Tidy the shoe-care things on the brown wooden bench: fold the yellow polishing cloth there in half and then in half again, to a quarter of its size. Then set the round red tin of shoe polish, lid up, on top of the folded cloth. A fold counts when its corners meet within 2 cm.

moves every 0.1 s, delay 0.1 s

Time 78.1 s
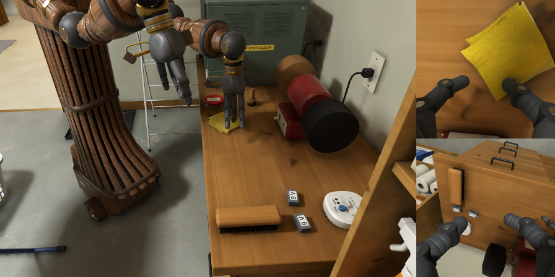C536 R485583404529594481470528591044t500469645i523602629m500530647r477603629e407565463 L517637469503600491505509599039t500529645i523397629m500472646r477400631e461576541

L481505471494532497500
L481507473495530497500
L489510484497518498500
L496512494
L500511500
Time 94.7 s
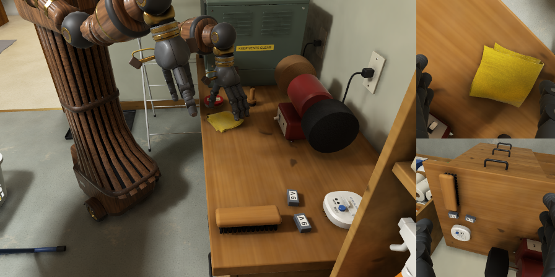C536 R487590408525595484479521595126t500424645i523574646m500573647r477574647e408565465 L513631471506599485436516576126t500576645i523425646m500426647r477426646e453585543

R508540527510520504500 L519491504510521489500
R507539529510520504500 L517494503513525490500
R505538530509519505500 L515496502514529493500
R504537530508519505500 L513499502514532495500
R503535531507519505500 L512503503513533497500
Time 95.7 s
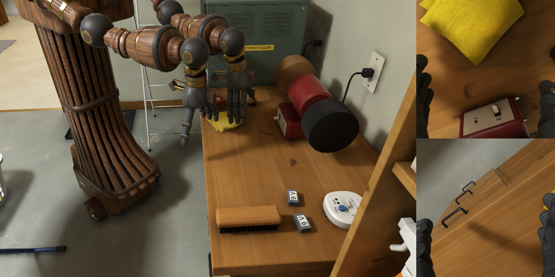C536 R489632443499600503550498587126t500424645i523574646m500573647r477574647e414570480 L527633475520598505542487590126t500576645i523425646m500426647r477426646e461573539

R496526532503515507500 L502519505493519505500
R496519524501511505500 L500515504491512504500
R498509513501506503500 L500508503495506503500
L499501500498502501500
hold
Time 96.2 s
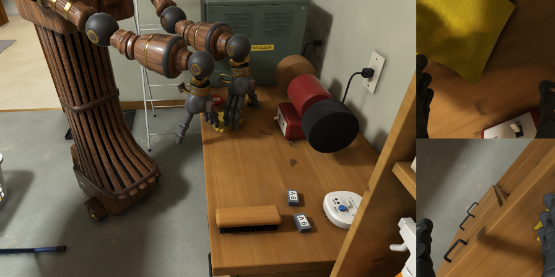C536 R488642456490599507567501574126t500424645i523574646m500573647r477574647e416571486 L528641477512599490564499576126t500576645i523425646m500426647r477426646e463580546

R499500499
R499500500 L500500500
R500502501 L501502501
R500505500 L500503501
R500505500 L500504500
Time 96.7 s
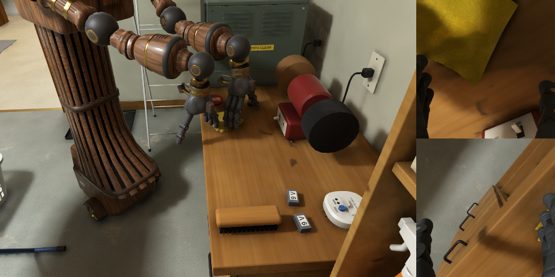C536 R487643455490599508567501574126t500424645i523574646m500573647r477574647e416570485 L528642477513599490564500577126t500576645i523425646m500426647r477426646e463580546

R500504500 L499505500
R500502500 L500504500
R500501500 L500503501
L500502501
L500502500
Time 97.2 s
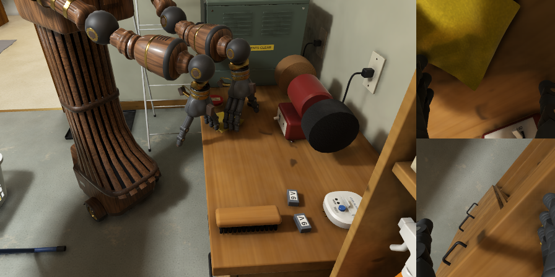C536 R488645455490599508567501574126t500424645i523574646m500573647r477574647e416569484 L528644477513599490564500577126t500576645i523425646m500426647r477426646e463580546

hold
Li500501501
hold
hold
R500501500 L499501500i500502501
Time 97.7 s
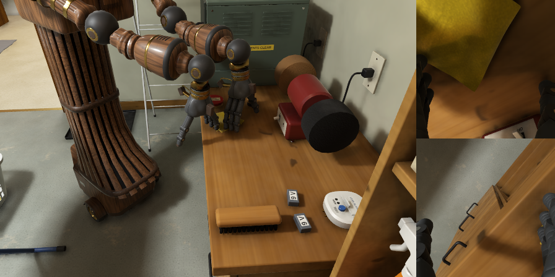C536 R487645455490599508567501574126t500424645i523574646m500573647r477574647e416569484 L528645477512599490564500577126t500576645i523425647m500426647r477426646e463580546

L499502500
Rr500499500
L498502500i500502500
L497502500
L496501501
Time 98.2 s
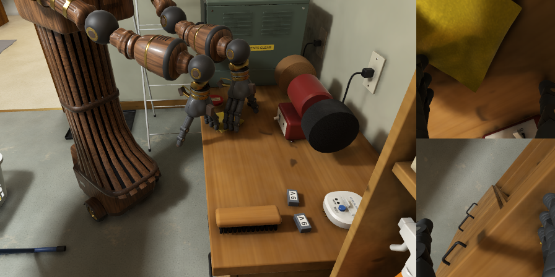C536 R488645455491599508567500574126t500424645i523574646m500573647r477574646e416569484 L527645477512599489564500577126t500576645i523426647m500426647r477426646e463580546

L495501501
L495501500
L496501500
L496501500
hold
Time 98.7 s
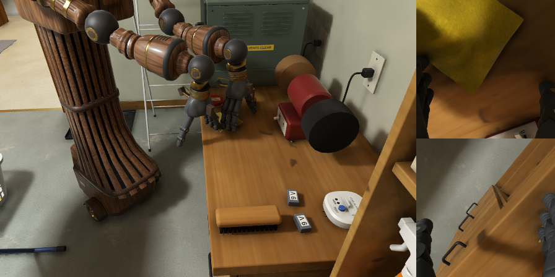C536 R488645455491599508567500574126t500424645i523574646m500573647r477574646e416569484 L525645477512599490564500577126t500576645i523427647m500426647r477426646e461582546

Li500499500
hold
Rr500499501
Li500499500
Rr500498501 L498502501
L497502503i500499500
L496501503501500500500
L496501503
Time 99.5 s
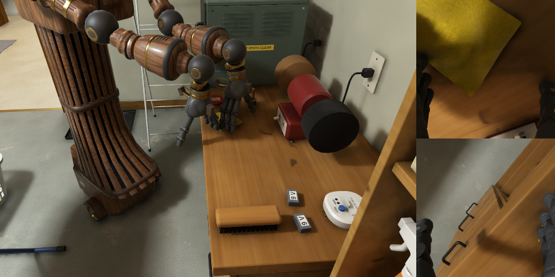C536 R488645455491599508567500574126t500424645i523574646m500573647r477574647e416569484 L525645478512599490564500577126t500576645i523425646m500426647r477426646e460583547

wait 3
Rr500499500
Rr500499500
Rr500500501 Li500501501
Rr500500501 L500500500
L500498500
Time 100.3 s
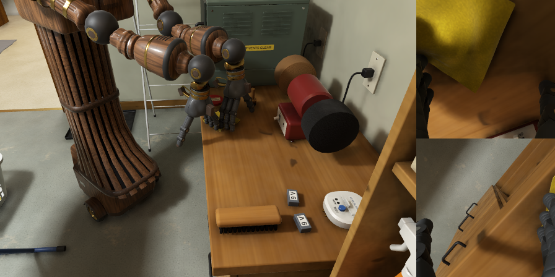C536 R488645455491599508567500574126t500424645i523574646m500573647r477574647e416569484 L524645478512599490564500577126t500576645i523425647m500426647r477426646e459584547

L500496500
Rr500500499 L501493500i500501500
L501491501
L501493501
hold
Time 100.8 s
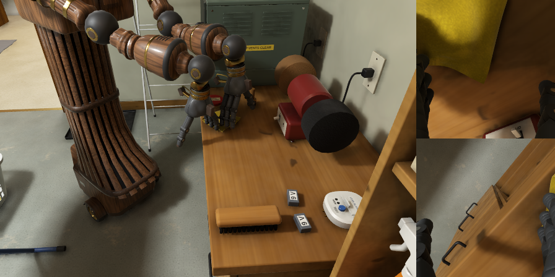C536 R488645455491599508567500574126t500424645i523574646m500573647r477574646e416569484 L524642479512599490564499577126t500576645i523427647m500426647r477426646e459584547

hold
L500499500
hold
R499499500 L500498501
R499497500 L501495501
R498494499r500499501 L501493501
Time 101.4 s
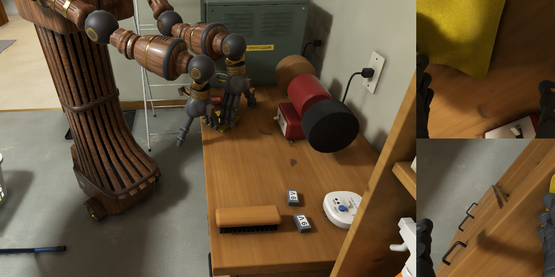C536 R488645455490599508567500574126t500424645i523574646m500573647r477574646e416569484 L525641479512599490564499577126t500576645i523427647m500426647r477426646e459584547

R497491497 L500490501
R494486493 L500488501
R490479488 L500487500
R490478482499501499500 L499489500
R494481476498503498500 L499494500
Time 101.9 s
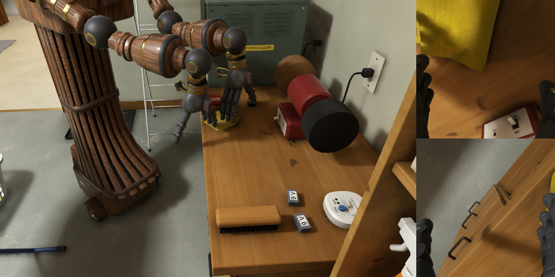C536 R485638452490599508567501574126t500424645i523574646m500573647r477574647e414574485 L525636479512599490564499577126t500576645i523427647m500426647r477426646e459584547

R497480469498505497500r500501500
R496475461497506496500
R495471457496506495500
R493470457496507495500
R492468458497507495500
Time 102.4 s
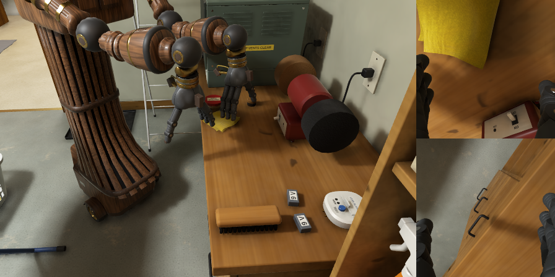C536 R483626433498600503573499568126t500424645i523574646m500573647r477575647e411572476 L525634479512599490564499577126t500576645i523427647m500426647r477426646e459584547

R492467459497507495500
R492469463497506495500
R492475470497505496500
R495483481498503497500
R498492493
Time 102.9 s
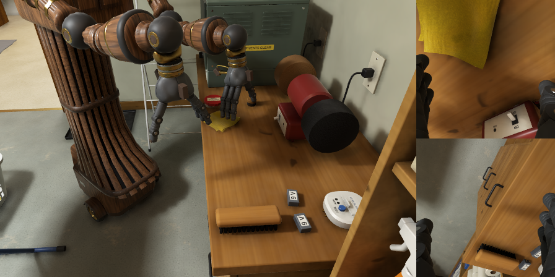C536 R479609412507600498581496558126t500424645i523574646m500573647r477575647e408565464 L525634479512599491564499577126t500576645i523427647m500426647r477426646e459584547

hold
R500500501
hold
Li500498499r500498499
Li500490495r500491496
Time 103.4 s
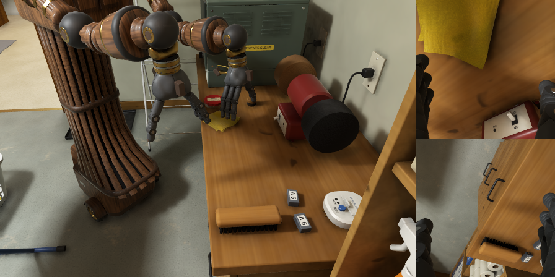C536 R479607410508600497581495558126t500424645i523574646m500573647r477575647e407565463 L525634479512599490564499577126t500576645i523427647m500426647r477426646e459584547

Li500486493r500486493
Li500477486r500481489
Li500483489r500481488
Li500487491r500484489
Li500492494r500492494
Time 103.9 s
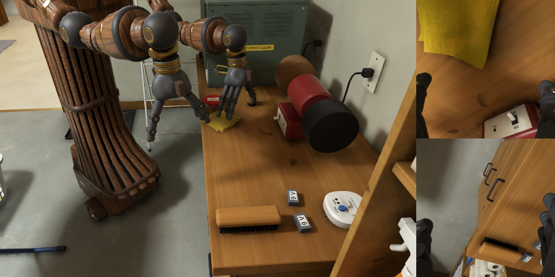C536 R479607410508600497581495558126t500424645i523574646m500573647r477575647e407565463 L525634479512599490564499577126t500576645i523404634m500426647r477403634e459584547

Li500495496r500496497
hold
Lt500491500m500509500
Lt500488500m500512500
L499500499t500489500m500511500
L497500498t500491499m500511499
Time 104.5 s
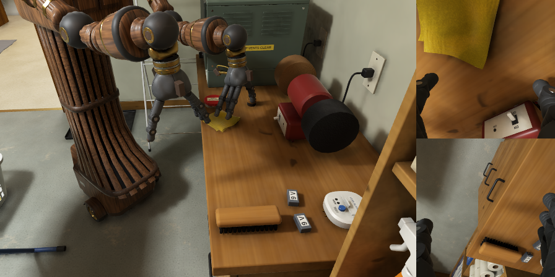C536 R479607410508600497581495558126t500424645i523574646m500573647r477575647e407565463 L525634479512599491564499577113t500567646i523398629m500436647r477399630e459584547

L496499497500501501500t500493500m500511500
L496499497501501501500t500493500m500512500
L496499496t500493499m500512500
L495500496501501500500t500493499m500512500
L495500496501501501500t500493499m500512500
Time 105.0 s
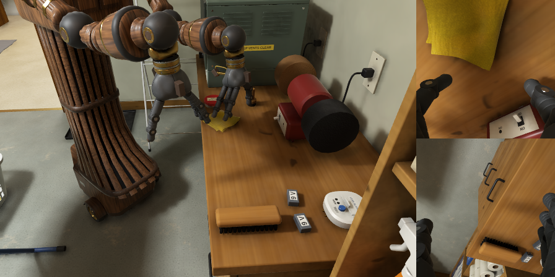C536 R479607410508600497581495558126t500424645i523574646m500573647r477575647e407565463 L523634477511599491565499576085t500556645i523397629m500453647r477399630e459583546

L494500495t500492500m500512500
L494500495501501501500t500491500m500512500
L494500495501501501500t500490500m500512500
L493499494501501501500t500490500m500512500
L493499494501501501500t500491500m500512500
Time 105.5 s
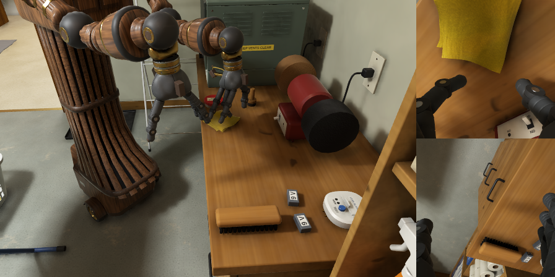C536 R479607410508600497581495558126t500424645i523574646m500573647r477575647e407565463 L520635474509599493566499575056t500545645i523397629m500471647r477399630e458581543

L493499494501501501500t500489500m500505500
L493500495501501501500t500488500m500505500
L494500495501501501500t500488500
L494500495t500488500
L494499494501500501500t500494500
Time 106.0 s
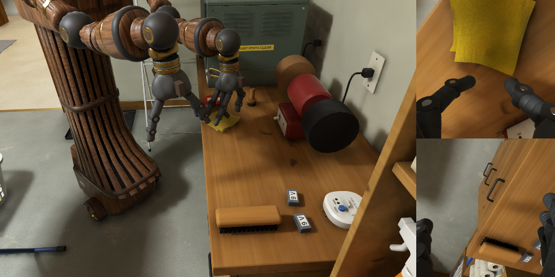C536 R479607410508600497581495558126t500424645i523574646m500573647r477575647e407565463 L516635471507600495568499574032t500530645i523397629m500480647r477399630e458578541

L494499495501501501500t500489497i500502502m500517494r500501500
L495500496501501501500t500497500i500500499m500501500r500499499
L495502497t500491498i500501501m500510497r500499499
L496501497t500498501i500499499m500492502
L497503497501501501500t500499501i500497497r500496496
